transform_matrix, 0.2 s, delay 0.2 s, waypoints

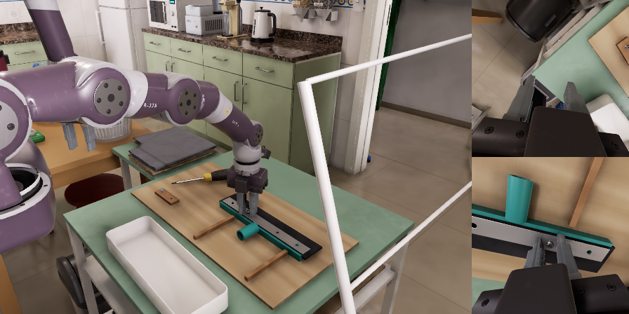R 602 -87 39, 2 0 -100, -42 91 -1, 22. L 329 294 185, 0 0 -100, 60 -80 0, 46. Base. Camera 21 -712 616, 59 68 -44, 75 -66 -1
right matrix: -0.905 -0.425 0.021 0.602 -0.425 0.905 0.000 -0.087 -0.019 -0.009 -1.000 0.039; gripper: 0.022
left matrix: 0.802 0.598 -0.003 0.329 0.598 -0.802 -0.002 0.294 -0.004 0.000 -1.000 0.185; gripper: 0.046
base: 0.000 0.000 0.000

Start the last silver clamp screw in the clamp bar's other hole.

right matrix: -0.901 -0.433 0.021 0.601 -0.433 0.901 0.005 -0.085 -0.021 -0.004 -1.000 0.052
left matrix: 0.802 0.598 -0.003 0.330 0.598 -0.802 -0.003 0.294 -0.004 0.000 -1.000 0.185
